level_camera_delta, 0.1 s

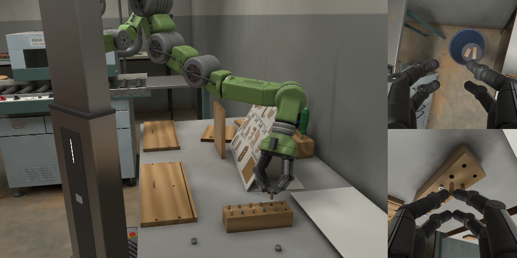R 192 451 844, -25 91 -34, 79 -1 -61, 5, tips 18 -11 146, 18 9 145, -18 7 145, -18 -8 145. L -160 140 1972, 26 87 42, 31 34 -89, 40, tips 18 28 147, 18 -28 147, -18 -27 147, -18 28 147. Base. Camera 553, -1 31 95, 100 3 0

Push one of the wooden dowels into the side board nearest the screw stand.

R500491500500500500495t500501500i500497499m500499500r500501500 L500500500500500500500 B500500500
